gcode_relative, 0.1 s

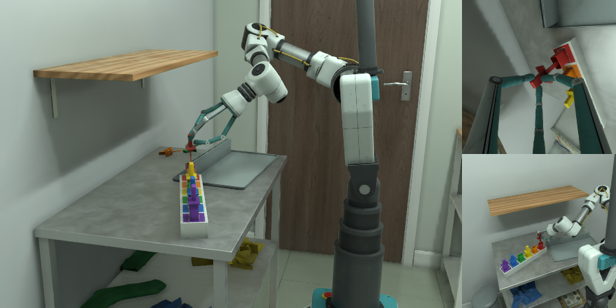R 534 118 174, 72 25 -65, -58 73 -36, 18, tips 0 -17 199, 10 6 197, -15 9 199. Base. Camera 93 1641 567, 20 -94 -27, -98 -21 1

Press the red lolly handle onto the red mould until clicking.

G91 G1 X0.1 Y-0.3 Z-8.2 A0.0 B0.0 C0.0 S3.0
